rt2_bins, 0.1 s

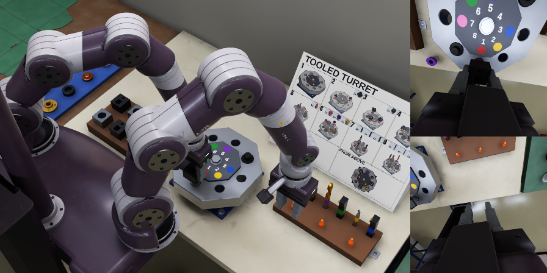R 332 -365 258, -1 0 -100, 1 -100 0, 31. L 334 -66 144, 0 0 -100, 0 -100 0, 44. Base. Camera -291 -690 1362, 47 43 -77, 64 -77 -4

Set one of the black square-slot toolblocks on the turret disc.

0 128 128 128 128 128 128 170 128 128 126 128 128 128 167 128 128 128
